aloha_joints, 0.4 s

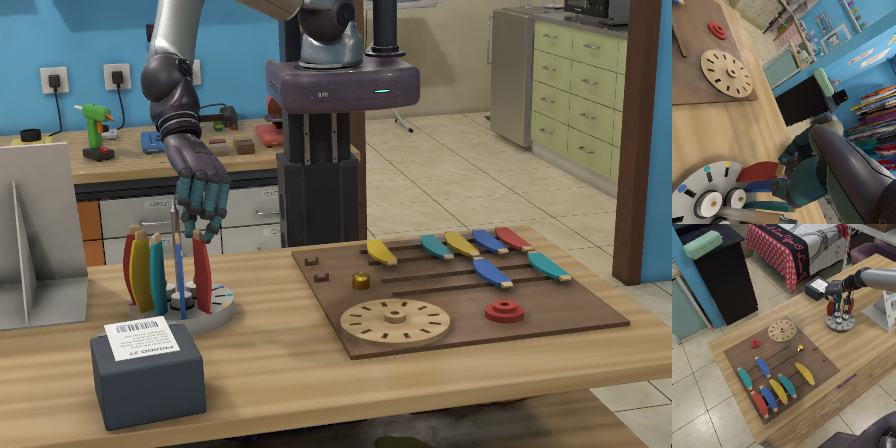R joints 58 69 44 66 -11 26 -75, 669 -320 147, 19 -22 -96, 87 50 6, 15, tips 15 26 124, 15 68 125, 7 44 71, -10 39 62, -22 40 57. Torso joints 829. Base. Camera 1966 -395 561, -93 20 -30, 21 98 -3
[1.012, 1.212, 0.771, 1.146, -0.187, 0.453, -1.316, 0.16, 0.015, 0.026, 0.124, 0.015, 0.068, 0.125, 0.007, 0.044, 0.071, -0.010, 0.039, 0.062, -0.022, 0.040, 0.057, 0.829, 0.000, 0.000, 0.000]

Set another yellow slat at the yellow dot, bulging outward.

[0.995, 1.135, 0.724, 1.216, -0.172, 0.410, -1.227, 0.15, 0.015, 0.026, 0.124, 0.015, 0.067, 0.125, 0.006, 0.044, 0.074, -0.010, 0.040, 0.066, -0.021, 0.039, 0.059, 0.829, 0.000, 0.000, 0.000]
